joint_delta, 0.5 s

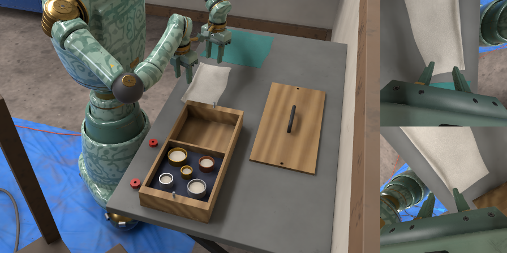R joints 72 18 -75 115 113 -127 60, 377 -18 76, 2 7 -100, 97 -25 0, 45. L joints 63 37 -60 115 119 -132 13, 422 150 75, -3 -6 -100, -97 25 1, 45. Torso joints 313. Base. Camera 951 -1083 952, -34 65 -68, 89 45 -1

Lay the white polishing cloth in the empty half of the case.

R521470470517454545736500 L504431535401531462271500 B500500500
